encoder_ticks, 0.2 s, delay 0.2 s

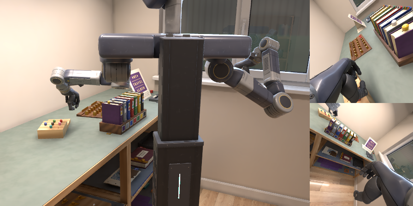R joints 99 63 -42 107 99 -105 -37, 324 -415 290, 14 0 -99, 78 62 11, 50, tips 15 14 124, 21 79 125, 4 79 125, -13 80 122, -27 82 109. L joints -1 71 86 87 -34 -100 -98, 478 432 115, 0 -1 -100, -95 31 -1, 9, tips 18 -30 106, 18 -64 107, 6 -43 74, -10 -41 65, -21 -39 59. Torso joints 631. Base. Camera -1059 224 590, 95 -14 -28, -14 -99 2
3174,2763,1568,3261,3176,858,1628,50,15,14,124,21,79,125,4,79,125,-13,80,122,-27,82,109,2038,2853,3027,3034,1666,905,931,9,18,-30,106,18,-64,107,6,-43,74,-10,-41,65,-21,-39,59,631,0,0,2048

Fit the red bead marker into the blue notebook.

3174,2763,1567,3261,3176,858,1628,50,15,14,124,21,80,125,4,79,125,-13,80,122,-27,82,109,2261,2841,2979,2756,1664,892,799,9,18,-29,106,18,-64,107,6,-44,74,-10,-41,65,-21,-39,60,631,0,0,2048
